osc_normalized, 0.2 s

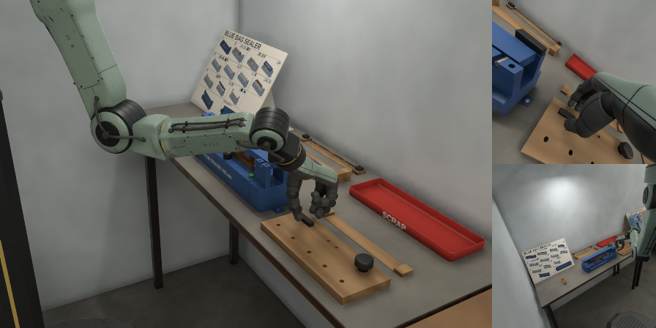R 490 -376 49, 0 0 -100, 100 -10 -1, 27, tips 20 33 148, 31 79 150, 8 79 150, -14 49 80. Base. Camera -225 -1154 671, 51 74 -43, 83 -56 2

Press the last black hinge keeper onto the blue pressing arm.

[0.001, 0.017, -0.058, -0.002, -0.002, 0.014, 0.64, 0.001, 0.028, -0.003, 0.000, -0.038, -0.006, 0.000, -0.025, 0.000, 0.000, 0.000, 0.000, 0.000, 0.000, 0.000]
